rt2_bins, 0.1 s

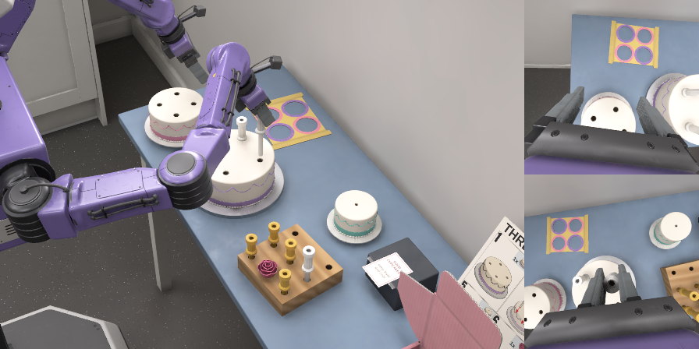R 643 -74 235, 44 3 -90, 9 -100 1, 25. L 609 239 183, 46 -7 -88, -15 -99 0, 94. Base. Camera -41 -1410 1474, 33 65 -69, 89 -45 1

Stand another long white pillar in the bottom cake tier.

0 128 128 128 128 128 128 255 128 128 128 128 128 128 0 128 128 128
